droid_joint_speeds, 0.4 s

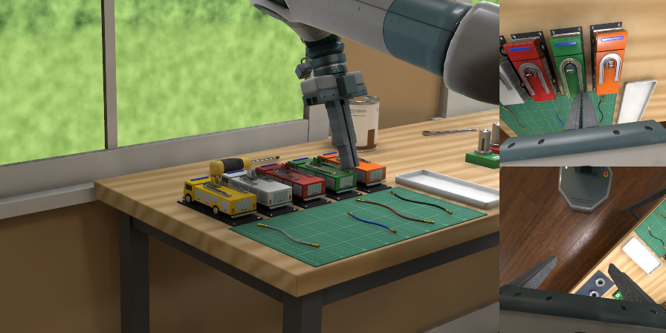R joints 109 6 -88 78 -72 97 -106, 599 66 1065, 0 0 -100, 0 100 0, 128. L joints -52 114 32 80 127 -82 -123, 519 565 883, -18 -30 -94, 86 -52 0, 4. Torso joints 614. Camera -990 296 1279, 92 28 -26, 30 -95 2

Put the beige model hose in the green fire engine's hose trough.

[0.00, 0.00, 0.00, 0.00, 0.00, 0.00, 0.00, 0.00, 0.07, -0.02, -0.03, 0.14, -0.14, 0.10, 0.08, 1.00, 0.000]
